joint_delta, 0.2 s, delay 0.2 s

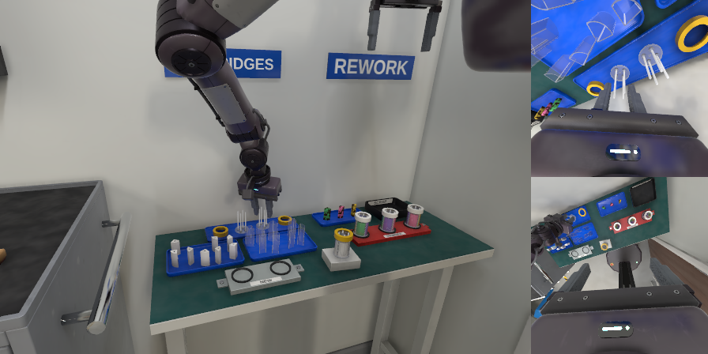R joints 154 -5 -137 100 -26 54 -160, 444 30 496, 0 0 -100, 0 -100 0, 110. L joints 50 48 -87 67 -35 -10 76, 546 309 53, 31 -14 -94, 41 91 0, 30. Torso joints 923. Base. Camera -216 367 439, 94 -8 -34, -8 -100 2

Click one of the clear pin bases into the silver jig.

R500500500500500500500500 L498479475465525516500500 B500500500
